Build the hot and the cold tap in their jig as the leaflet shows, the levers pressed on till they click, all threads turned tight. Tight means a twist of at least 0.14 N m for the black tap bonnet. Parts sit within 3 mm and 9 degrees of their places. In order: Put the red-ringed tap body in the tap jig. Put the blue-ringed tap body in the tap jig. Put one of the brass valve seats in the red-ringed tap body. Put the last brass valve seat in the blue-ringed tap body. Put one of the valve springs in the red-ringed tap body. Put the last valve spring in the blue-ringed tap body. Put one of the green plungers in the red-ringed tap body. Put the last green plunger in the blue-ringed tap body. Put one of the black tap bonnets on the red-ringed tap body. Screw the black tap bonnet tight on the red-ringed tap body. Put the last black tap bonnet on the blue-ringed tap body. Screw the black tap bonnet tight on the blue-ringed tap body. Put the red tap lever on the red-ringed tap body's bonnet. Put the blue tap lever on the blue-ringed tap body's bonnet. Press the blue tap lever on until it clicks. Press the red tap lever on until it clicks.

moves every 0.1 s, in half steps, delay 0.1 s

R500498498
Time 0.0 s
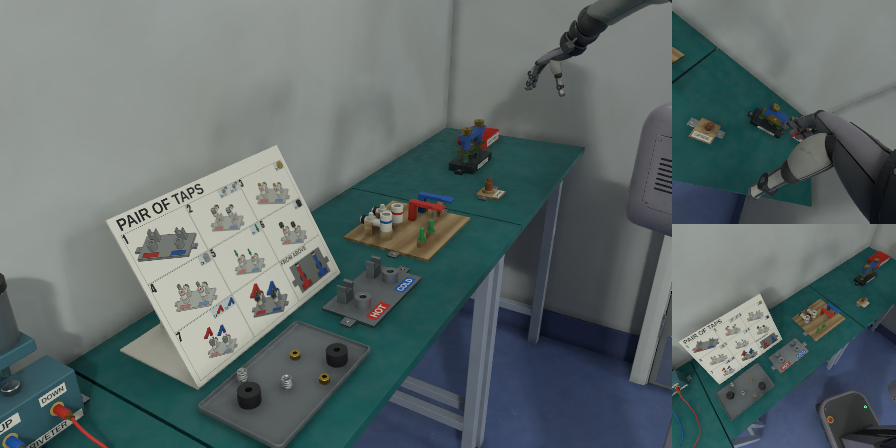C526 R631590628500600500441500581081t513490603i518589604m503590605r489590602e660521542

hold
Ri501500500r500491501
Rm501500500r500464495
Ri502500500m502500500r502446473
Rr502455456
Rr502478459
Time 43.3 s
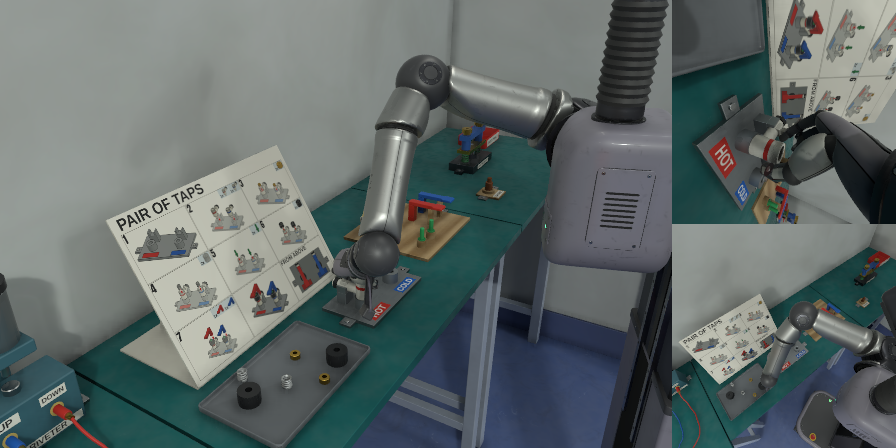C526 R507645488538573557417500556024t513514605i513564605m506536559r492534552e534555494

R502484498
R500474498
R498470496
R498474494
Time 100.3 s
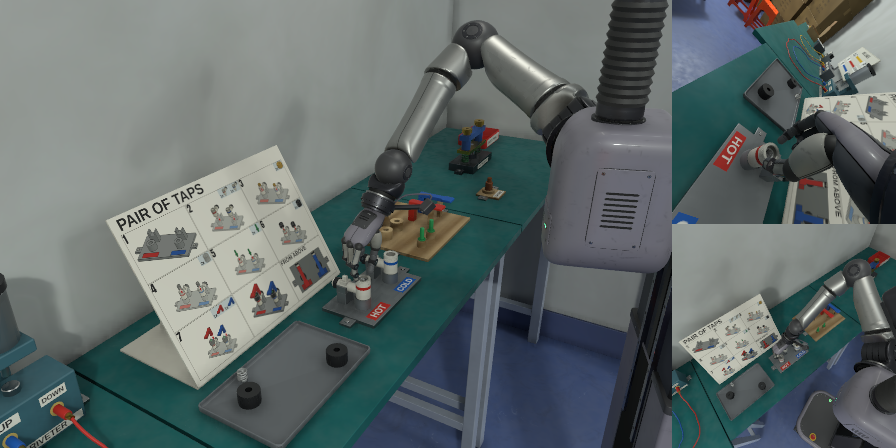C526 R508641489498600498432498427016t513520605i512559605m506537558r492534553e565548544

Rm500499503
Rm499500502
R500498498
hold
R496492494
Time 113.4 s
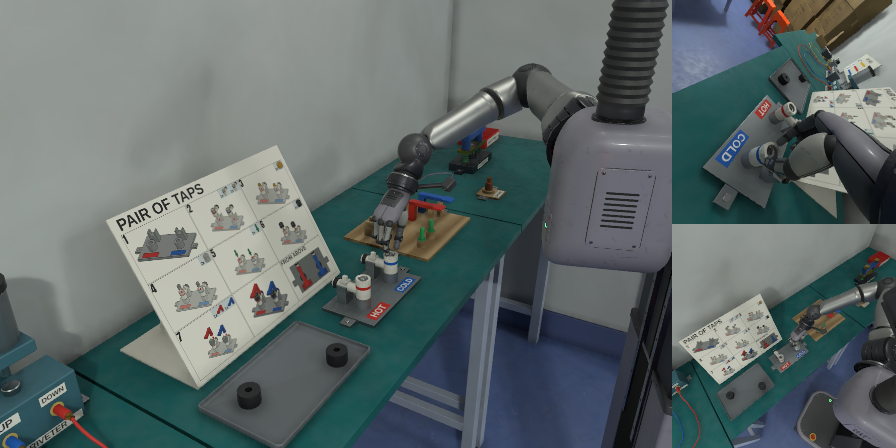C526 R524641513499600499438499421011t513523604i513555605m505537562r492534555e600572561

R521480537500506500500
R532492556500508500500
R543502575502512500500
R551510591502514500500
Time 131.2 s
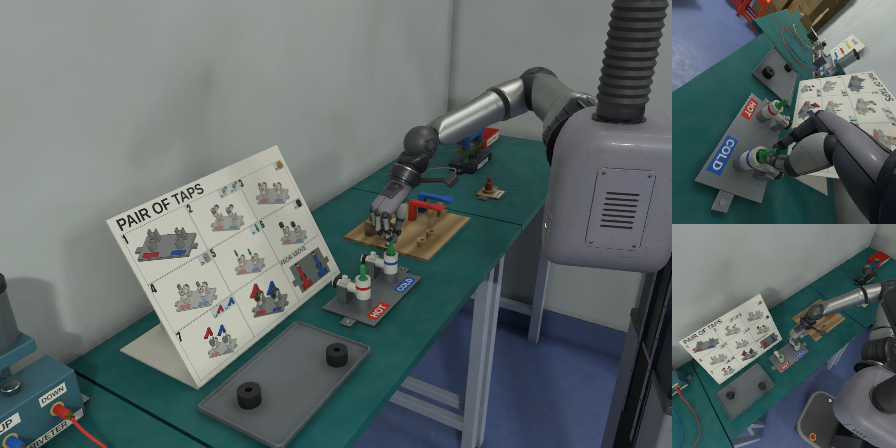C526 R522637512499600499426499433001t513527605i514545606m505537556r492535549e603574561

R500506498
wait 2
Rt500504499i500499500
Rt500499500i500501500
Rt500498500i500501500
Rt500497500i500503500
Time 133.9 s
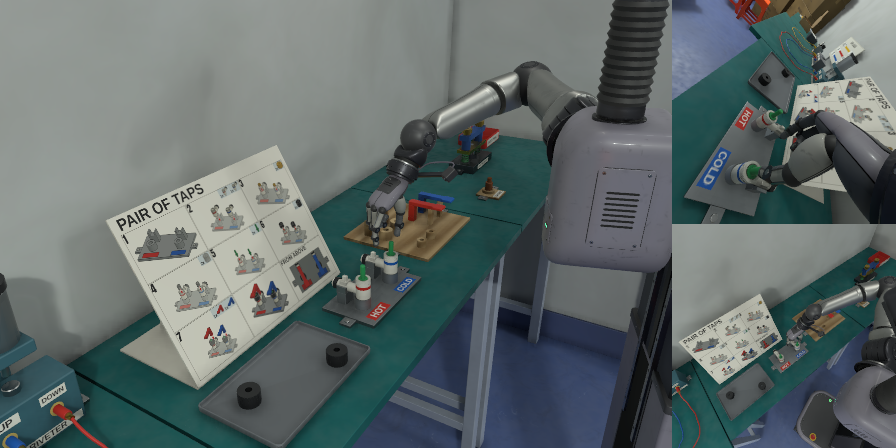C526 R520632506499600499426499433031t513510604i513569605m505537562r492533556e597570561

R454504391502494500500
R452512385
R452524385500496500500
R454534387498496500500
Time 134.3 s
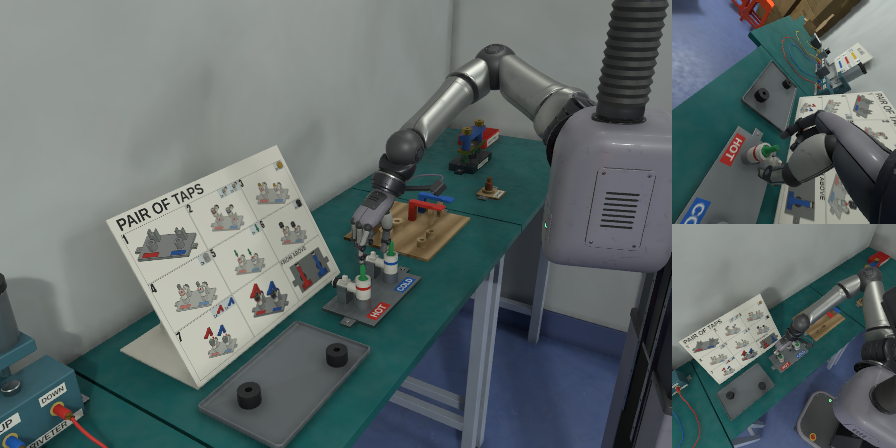C526 R512633488500600501428500430031t513510604i513569605m505537562r492533556e575560554

R454544391498496500500e391520434
R456548393498496500500e399538429
R456550395500496500500e409544426
R459546401500496502500
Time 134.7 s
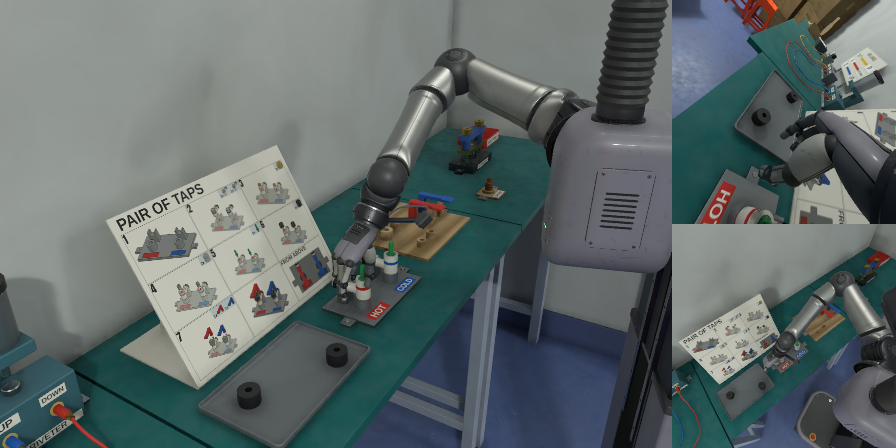C526 R504640468500600500430500428031t513510604i513569605m505537562r492533556e554561542

R464540416
R471530436500498502500
R481520459
R490510479
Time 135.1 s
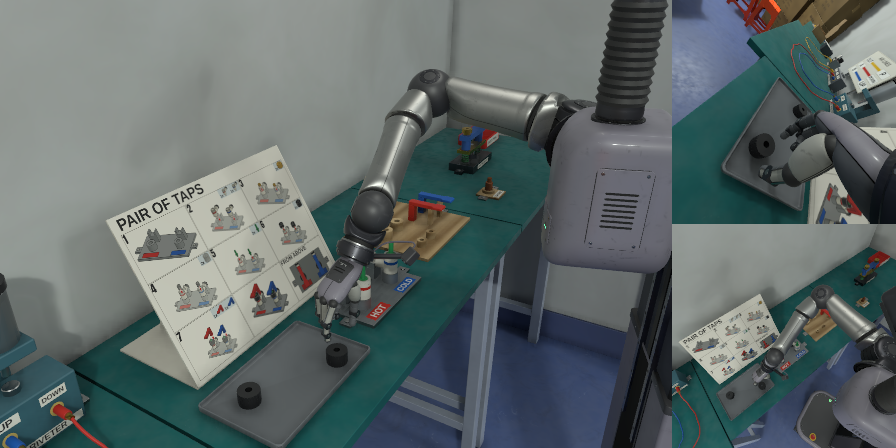C526 R497648453500600500432500427031t513510604i513569605m505537562r492533556e542568529

hold
R502500498500500500500
R502498500
hold
hold
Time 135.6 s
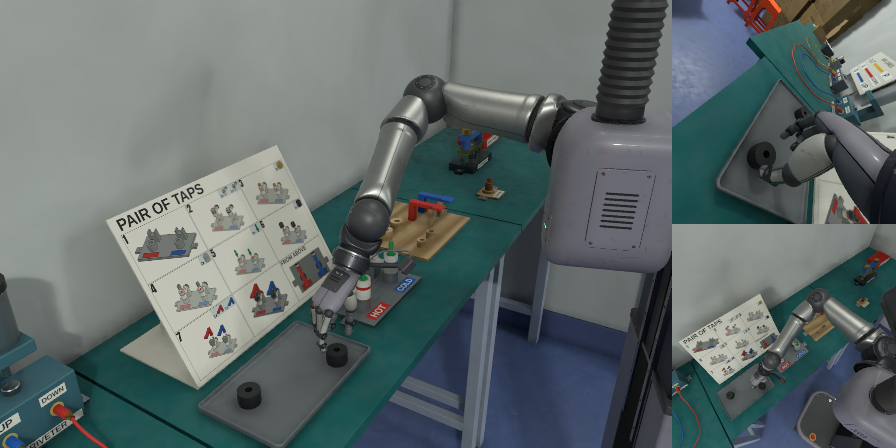C526 R496649450500600500432500427031t513510604i513569605m505537562r492533556e540569526

hold
hold
hold
hold
hold
R502500500
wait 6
R502512498
R502526498
R502536498
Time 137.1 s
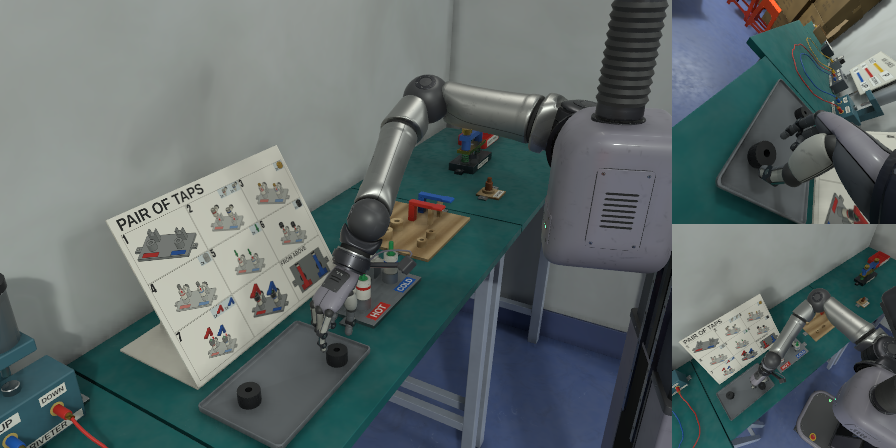C526 R496649450500600500432500427031t513510604i513569605m505537562r492533556e540570527

R500534498
R500522498
hold
hold
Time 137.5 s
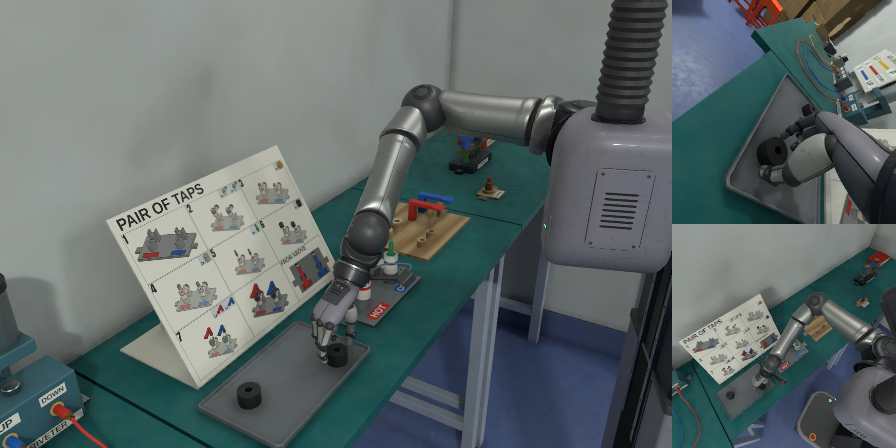C526 R496655450500600500432500427031t513510604i513569605m505537562r492533556e539574526

hold
Rt500504500i500496500
Rt500505500i500495500
Rt500505500i500495500
Rt500504500i500495500
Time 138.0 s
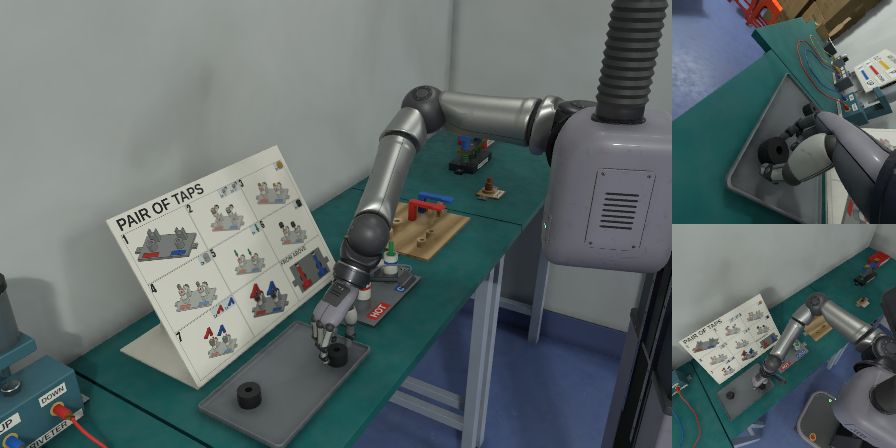C526 R496656450500600500432500427025t513513604i513565605m505537562r492533556e539574526

Rt500504500i500495500
Rt500504500i500495500
Rt500504500i500495500
Rt500503499i501497499r500500499
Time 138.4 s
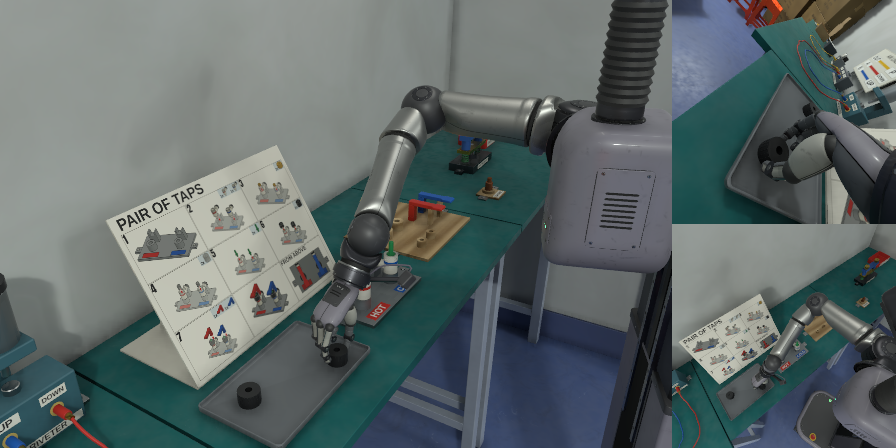C526 R496656450500600500432500427020t513516605i513561605m505537562r492533556e539574526

Rt500507499i501493499m500500497r500500498
Rt500508498i501492498r500500497
Rt500509499i500491499
Ri501491498m500500497r500500498
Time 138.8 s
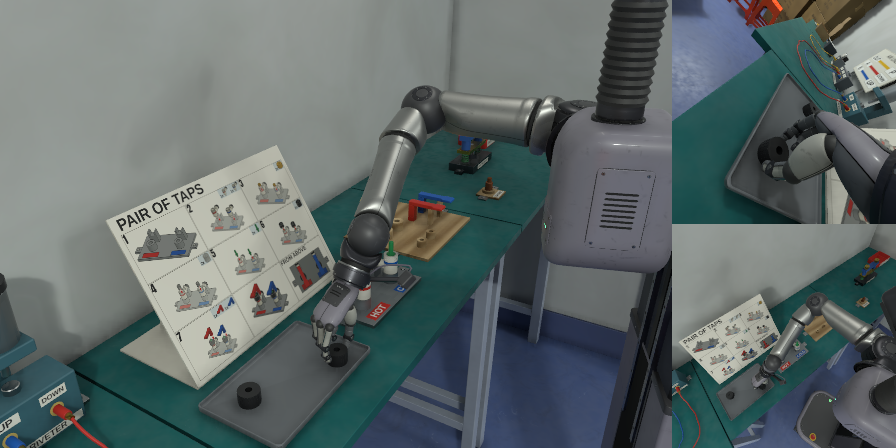C526 R496656450500600500432500427019t513517604i513560605m506537560r492534553e539574526

Rr500500498
Rm500500497r500500498
hold
Rm500500497r500500498
R502496500
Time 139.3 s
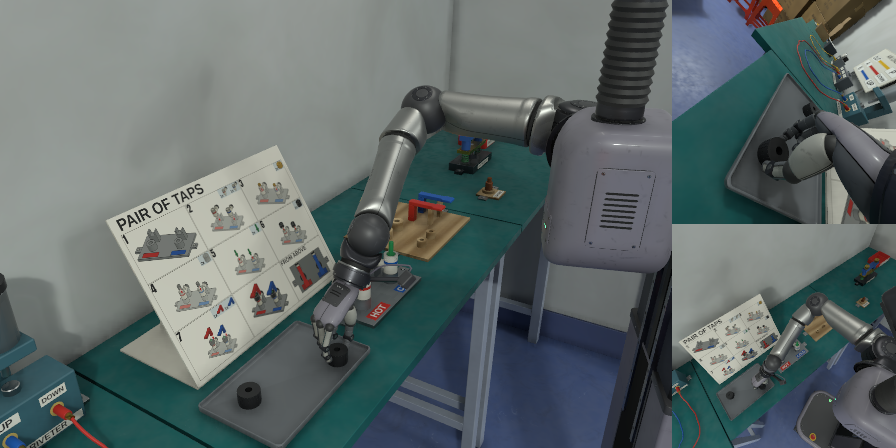C526 R496656450500600500432500427019t513517605i513560605m506537556r492534551e539574526

R502476502
R504452506t501510498m500501498r500501498
R510430523
R517422545500498500500
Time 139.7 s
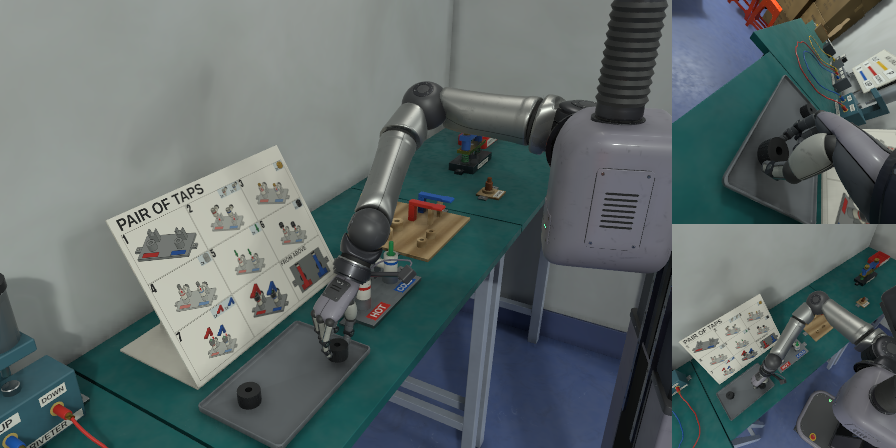C526 R496652451500600500432500427019t513517605i513560605m506537554r492534549e540571527

R525426572500494500500e556440558
R530434590500492500500t501509499r499501499e573450571
R533440598500492500500e583462574
R533444600500492500500e594478578
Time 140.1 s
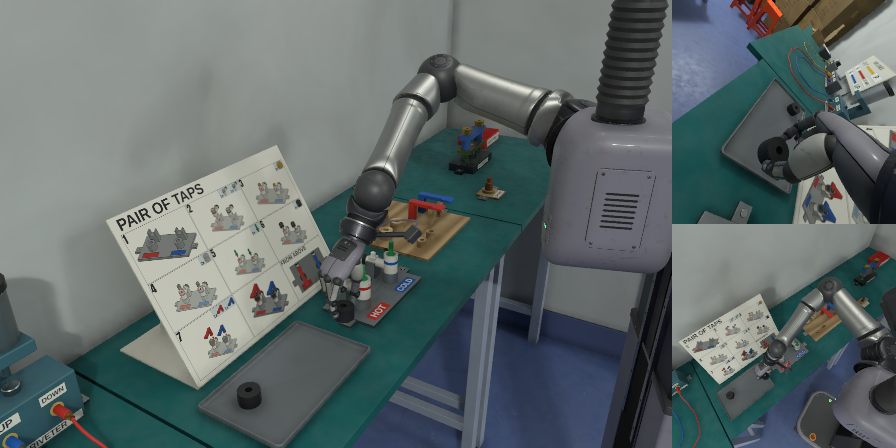C526 R500639462500600500434500425019t513517604i513560605m506538553r492535548e549561536

R533448596e593494570
R532456590502494498500e591510564
R527472576502494498500
R520490561
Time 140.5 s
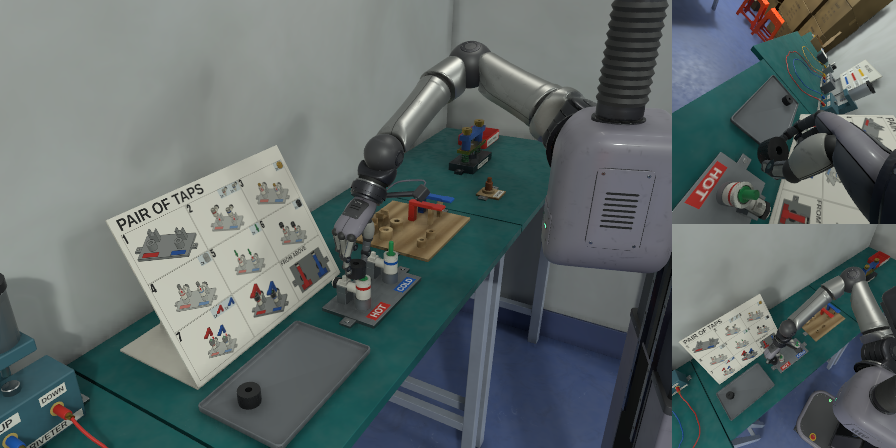C526 R505629480499600500437500423019t513517605i513560605m506538553r491535547e566558549

R513508539
R508518522
R503516508
R500508502
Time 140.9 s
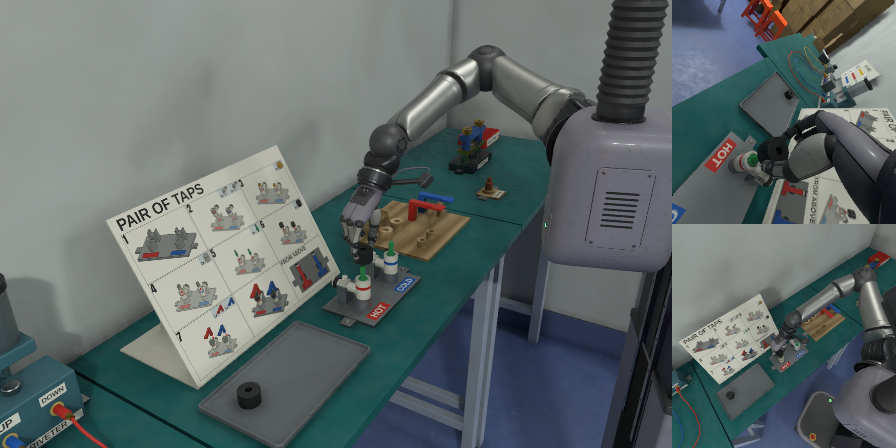C526 R508630489500600500438500421019t513517605i513560605m506538553r491535547e574562554

hold
hold
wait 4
R500508498502500502500
R500518496504500502500
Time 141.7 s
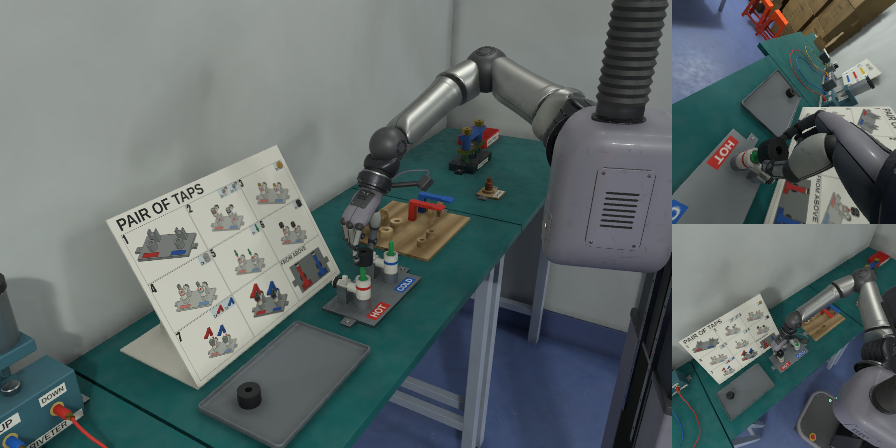C526 R508631489500600500438500421019t513517605i513560605m506538553r491535547e574562554

R500526496
R500526496
R500528498
R500526500
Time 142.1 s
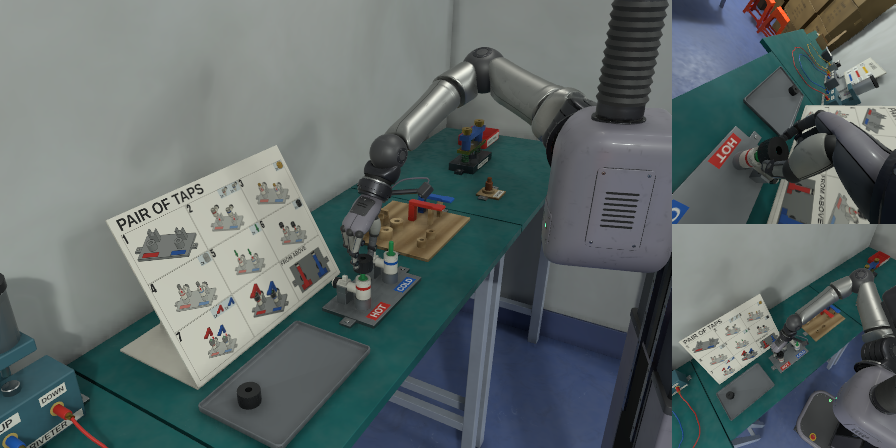C526 R508635489500600502438501421019t513517605i513560605m506538553r491535547e572562554

R502526498
R502524498
R500516498
hold
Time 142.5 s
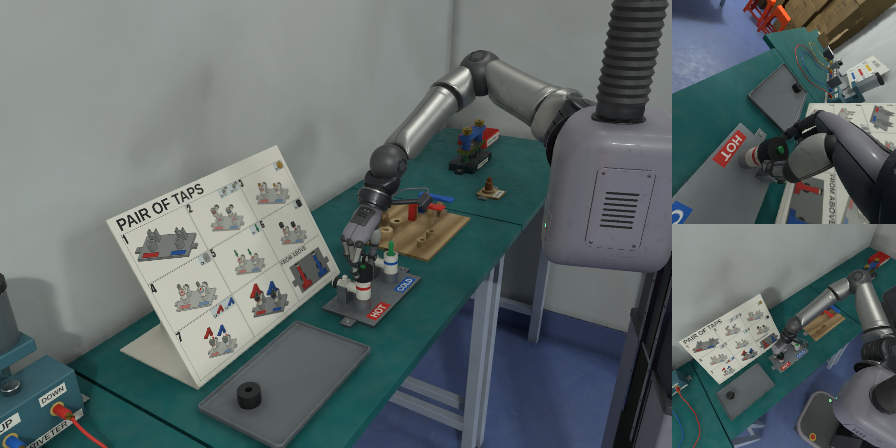C526 R508640489500600502438501421019t513517605i513560605m506538553r491535547e570564553

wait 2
Rt500499500i500501500m500500501r500500501
Rt500495500i500505500m500500502r500499502
Rt496496500i504504500m500500503
Rt489499500i510501500r500499502
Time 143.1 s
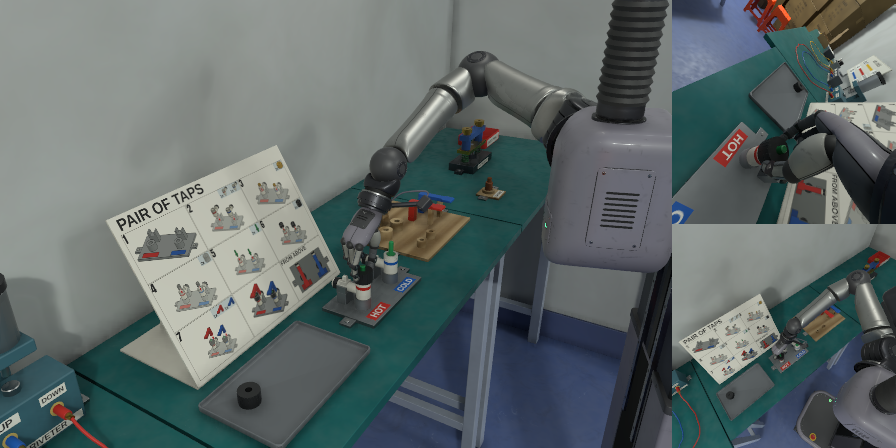C526 R508641489499600502438501421022t513515605i513562605m506538554r491535548e570564553

Rt484504500i515496500m500500502r500500502
Rt485507500i514493500
Rt492508500i507492500m500500502
Rt501510500i500491499r500500501
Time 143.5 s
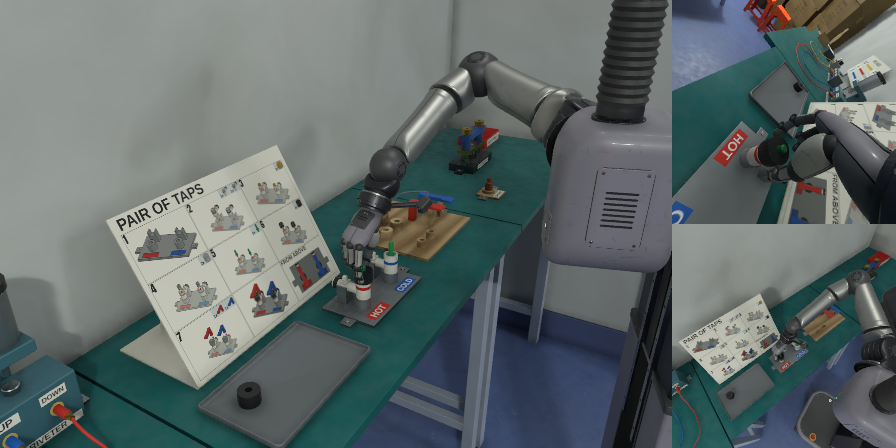C526 R508641489500600502438501421021t498516605i527561605m506538556r491535550e570564553

Rt507512500i495489498
Rt509509500i494491498r500500501
Rt509507500
Rt509506500i494493498
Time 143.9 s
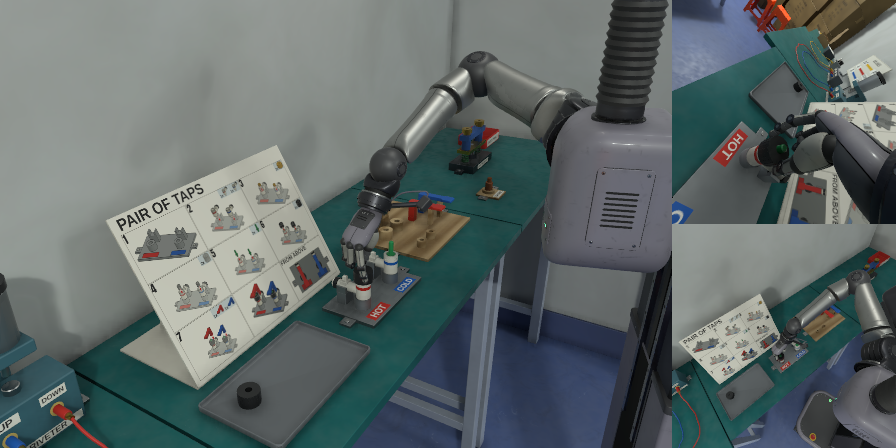C526 R508641489499600502438501421011t498523605i529555605m506538558r491535551e570564553

Rt510506499i493493497
Rt511506499i492493498
Rt512506498i491493497m500500501r500500501
Rt512508498i491492497
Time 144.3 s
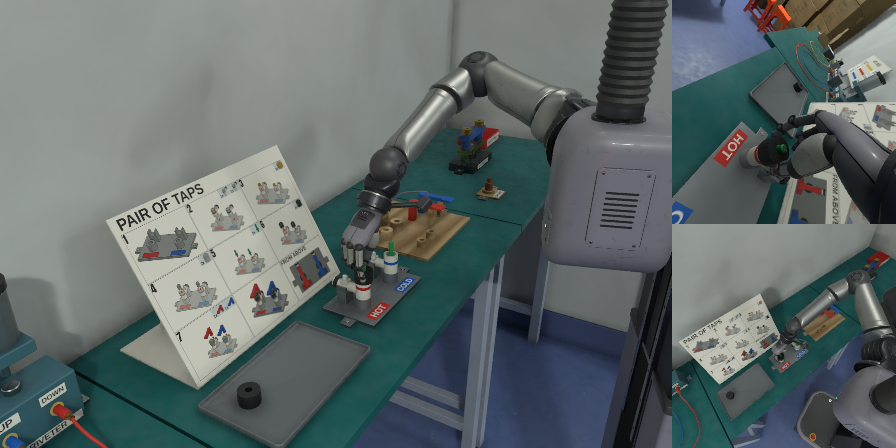C526 R508641489500600502438501421015t502520605i524557605m506538558r491535552e570564553

Rt511509498i492491498
Rt510510498
Rt505500500i496500500
Rt503498500i498502500
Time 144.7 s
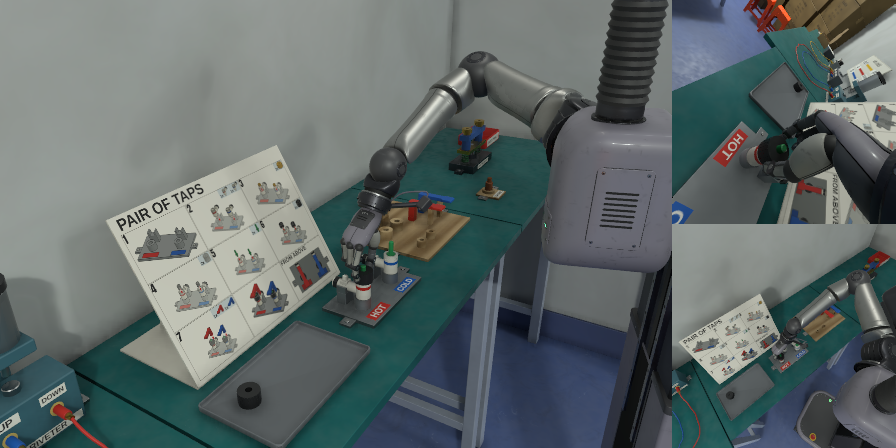C526 R508641489499600502438501421020t512517605i514560606m506538559r491535552e570564553

Rt502496500i499504500
Rt499497500i501503500
Rt492498500i508501500
Rt484502500i514497500
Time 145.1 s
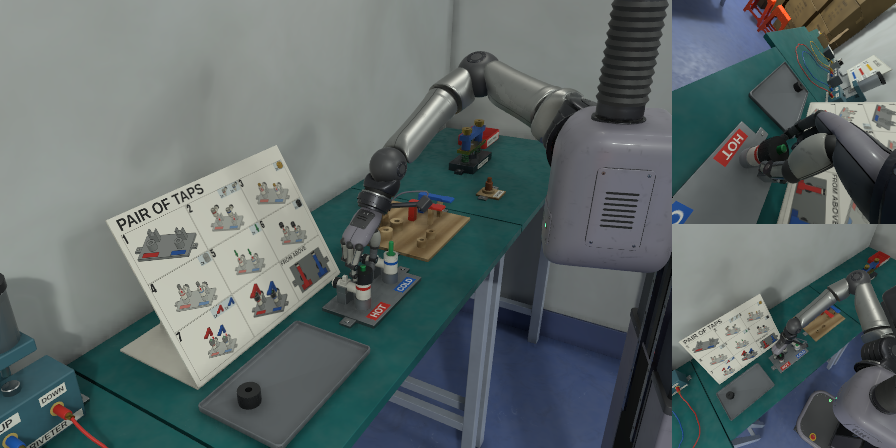C526 R508641489499600502438501421025t515514605i512564606m506538559r491535553e570564553

Rt482506499i517494499
Rt488508499i511493499
Rt497510500i503491499
Rt505511500i496489498
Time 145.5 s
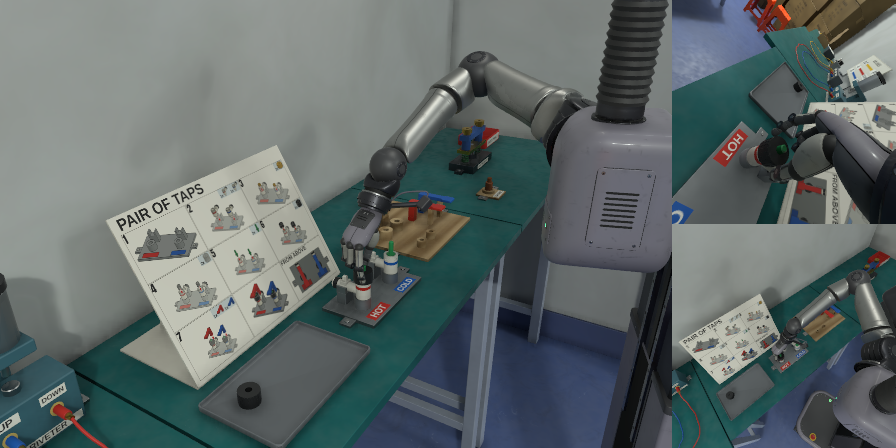C526 R508641489499600502438501421019t497517605i529559605m506538559r491535553e570564553

Rt508512500i494489498
Rt509507500
R502500498i494493498
Rt509505500i493493498
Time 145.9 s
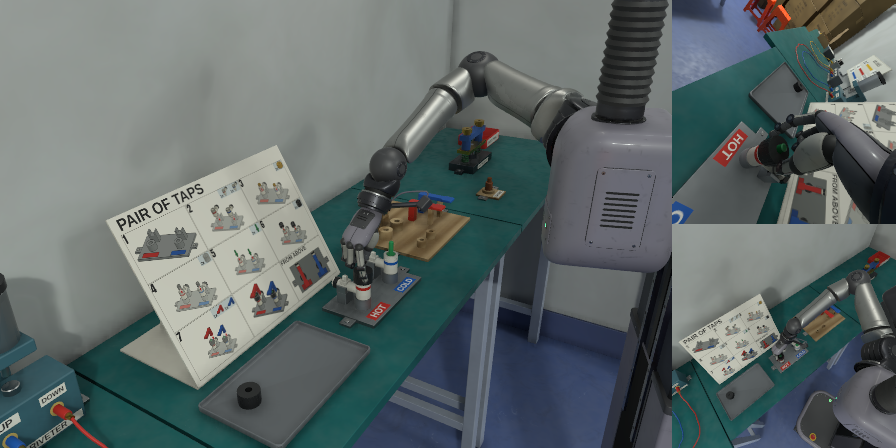C526 R508641489499600502438501421010t499524605i528554605m506538559r491535553e570564553

Rt510505499i492494498
Rt512506499i492494498
Rt512507498i491493497
Rt512508498i492492498
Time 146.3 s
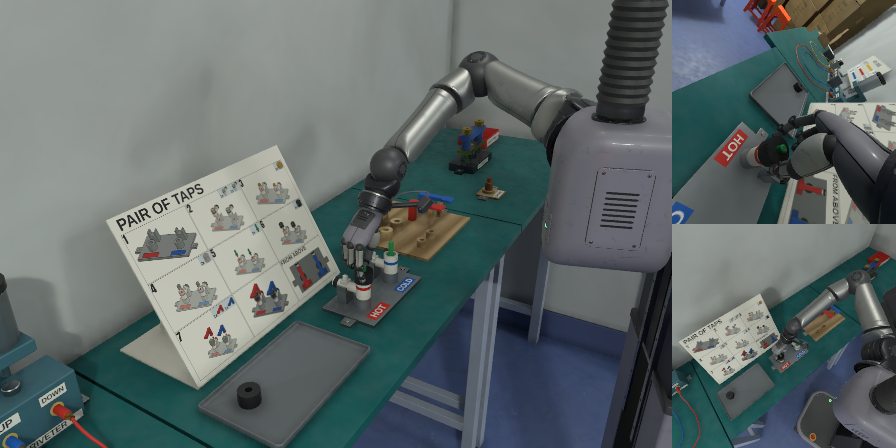C526 R508641489499600502438501421016t503520605i523557605m506538559r491535553e570564553

Rt510509498i493491498
Rt508510498
Rt504499500i497501500
Rt502495500i499504500
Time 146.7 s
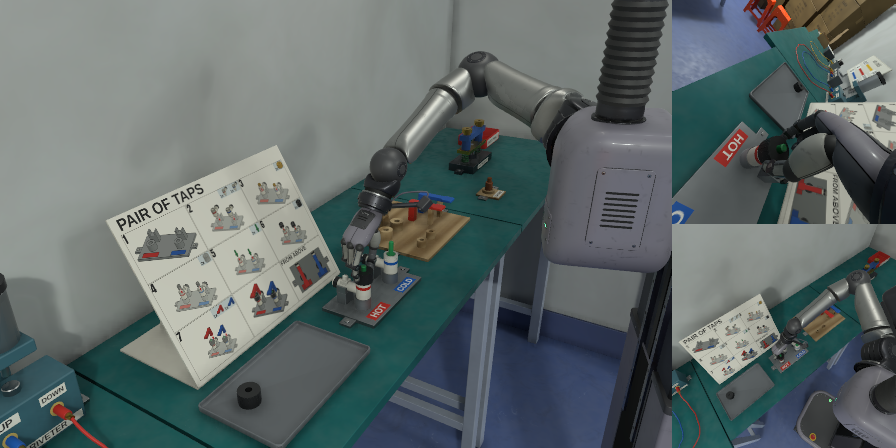C526 R508641489499600502438501421019t513518605i513560605m506538559r491535553e570564553

Rt500495500
Rt495497500i505503500
Rt487500500i512499500
Rt483505500i517495500
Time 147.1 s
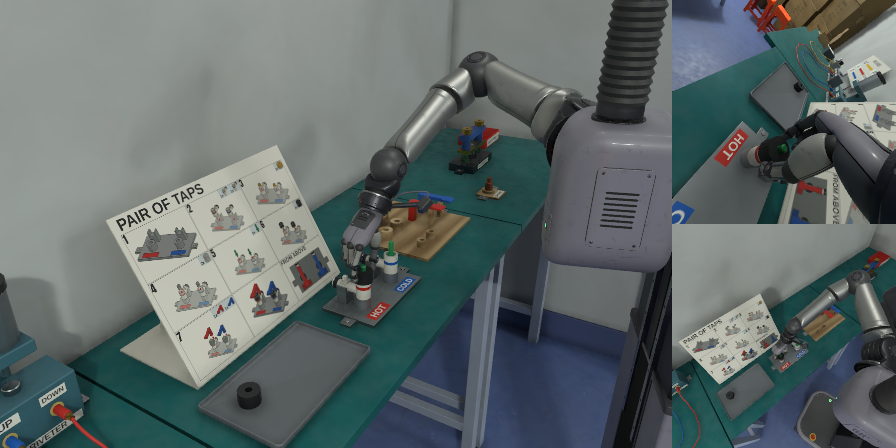C526 R508641489500600502438501421025t514513605i513564605m506538559r491535553e570564553

Rt484507499i514493500
Rt493509499i507492499
Rt502511500i499490499
Rt507512500i494488498
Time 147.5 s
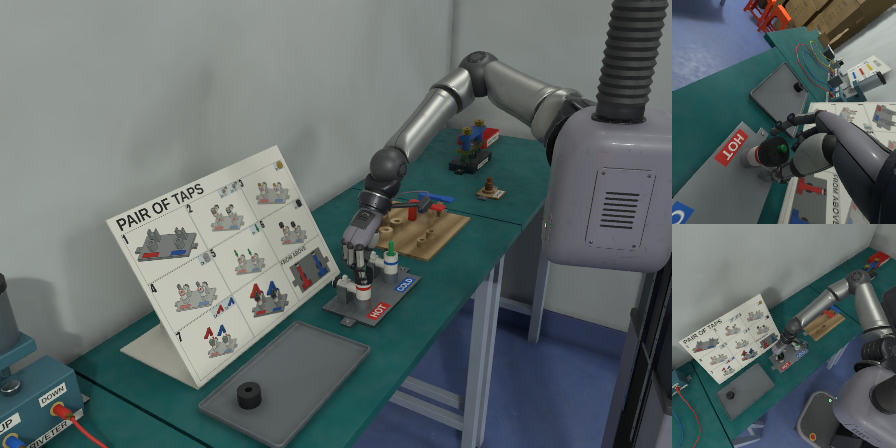C526 R508641489499600502438501421017t496519605i530558605m506538559r491535553e570564553

Rt509508500i494491498
Ri494493498
R500500498t509506500i493493498
Rt510506499i493494497
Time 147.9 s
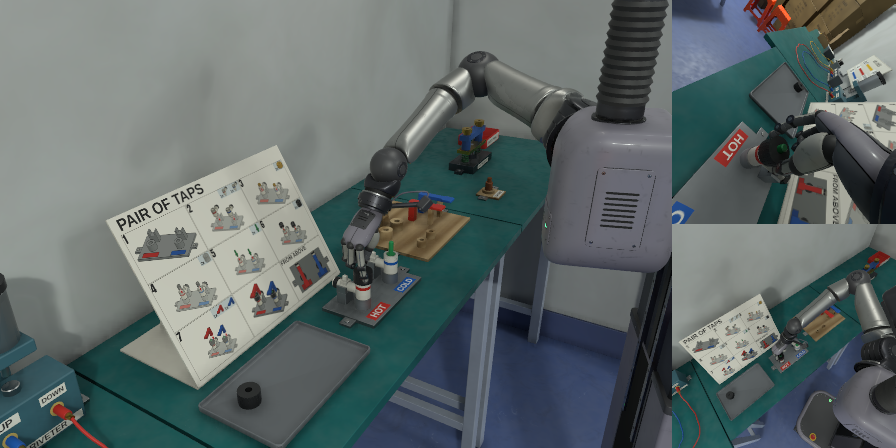C526 R508641489499600502438501421011t499523605i528554605m506538559r491535553e570564553

Rt511506499i492493497
Rt512507498i492493497
Rt512508498i492492498
Rt511509498i493491498
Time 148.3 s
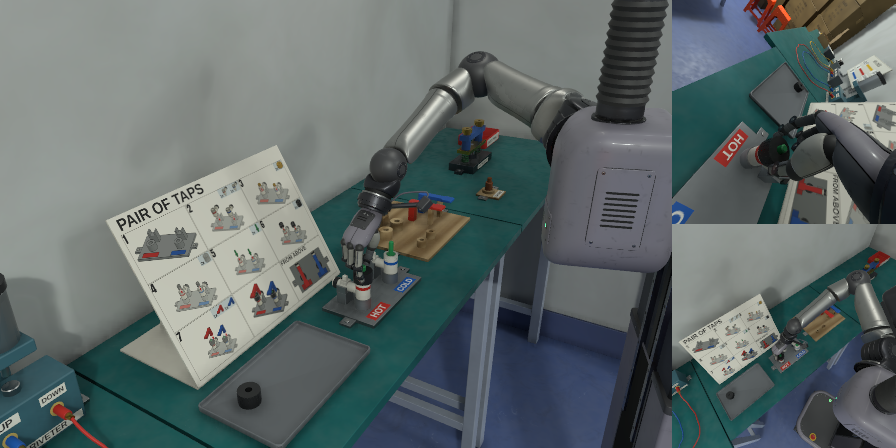C526 R508641489499600502438501421017t505519605i521558605m506538559r491535553e570564553

Rt509510498i495491498
Rt505500500i496500500
Rt503497500i498503500
Rt501495500i498504500
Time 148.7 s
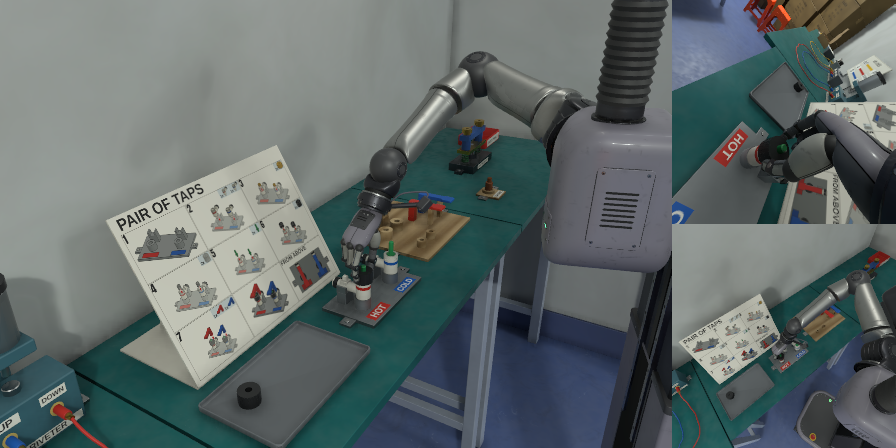C526 R508641489499600502438501421019t514517605i513560605m506538559r491535553e570564553

Rt497496500i502503500
Rt490499500i509501500
Rt484503500i516497500
Rt483507499i517493499
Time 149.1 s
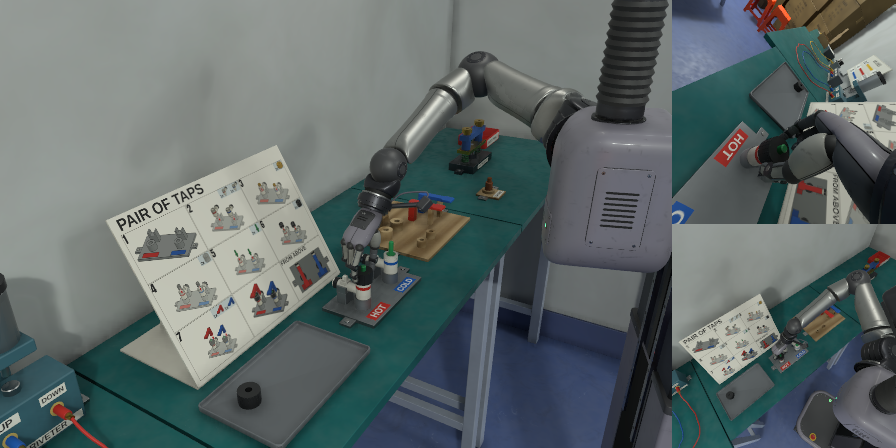C526 R508641489499600502438501421026t512513605i515564606m506538559r491535553e570564553

Rt489508499i510492499
Rt498510500i501491499
Rt506512500i495489498
Rt508511500i494489498
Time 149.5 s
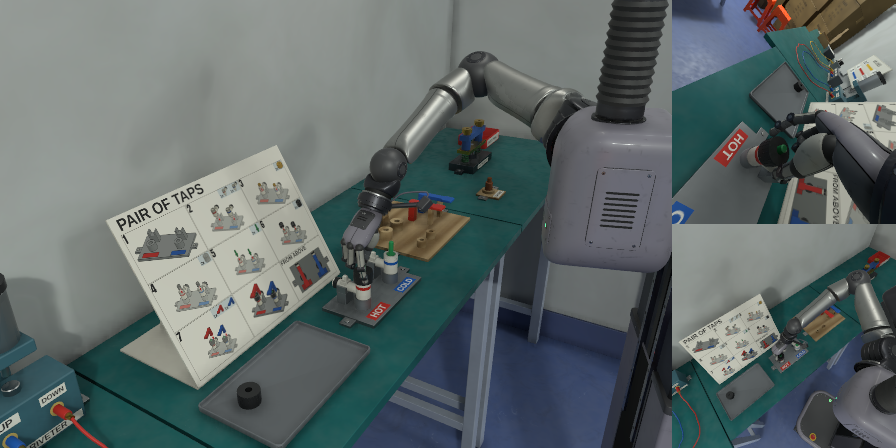C526 R508641489499600502438501421014t496520605i530556605m506538559r491535553e570564553

Rt509507500i494492498
Rt509506500
Rt510505500i493493498
Rt511506499i492494498
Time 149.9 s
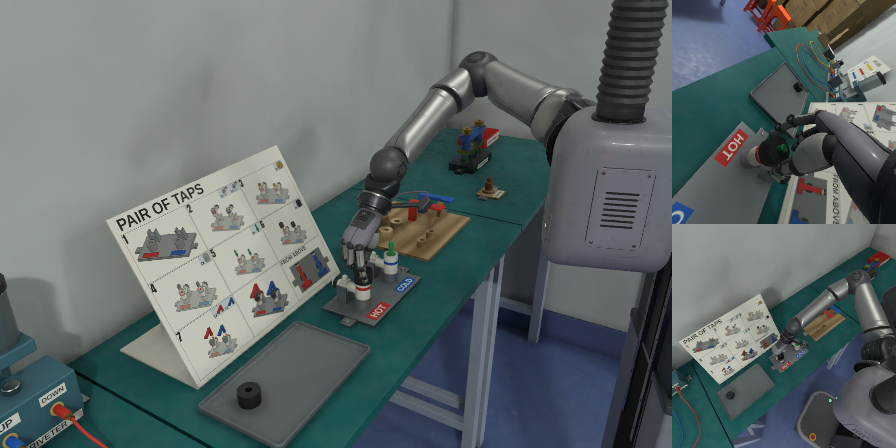C526 R508641489499600502438501421012t499522605i528555605m506538559r491535553e570564553

Rt512506499i491494498
Rt512508498i491493497
Rt512509498i492491498
Rt510510498i494490498
